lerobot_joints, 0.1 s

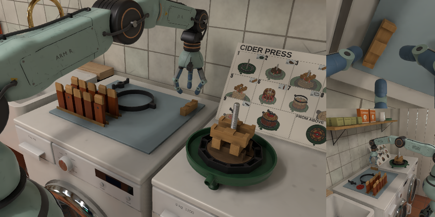R joints 5 66 33 1 77 -91, 696 -54 106, -1 0 -100, 7 100 0, 53, tips 0 -34 147, 30 18 147, -30 18 147. Torso joints 313. Base. Camera -161 -502 523, 74 49 -46, 55 -83 1
{"j1.pos": 4.5, "j2.pos": 65.7, "j3.pos": 32.6, "j4.pos": 0.6, "j5.pos": 77.2, "j6.pos": -90.8, "grip.pos": 37, "thumb_x.pos": 0.0, "thumb_y.pos": -34.3, "thumb_z.pos": 146.7, "index_x.pos": 30.3, "index_y.pos": 17.6, "index_z.pos": 146.8, "middle_x.pos": -29.8, "middle_y.pos": 17.5, "middle_z.pos": 146.8, "t1.pos": 312.6, "forward.pos": 0.0, "left.pos": 0.0, "turn_left.pos": 0.0}

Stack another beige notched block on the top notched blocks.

{"j1.pos": 3.9, "j2.pos": 69.6, "j3.pos": 28.0, "j4.pos": 0.6, "j5.pos": 77.5, "j6.pos": -92.7, "grip.pos": 37, "thumb_x.pos": 0.0, "thumb_y.pos": -34.7, "thumb_z.pos": 146.8, "index_x.pos": 30.9, "index_y.pos": 17.7, "index_z.pos": 146.8, "middle_x.pos": -30.2, "middle_y.pos": 17.7, "middle_z.pos": 146.8, "t1.pos": 312.6, "forward.pos": 0.0, "left.pos": 0.0, "turn_left.pos": 0.0}
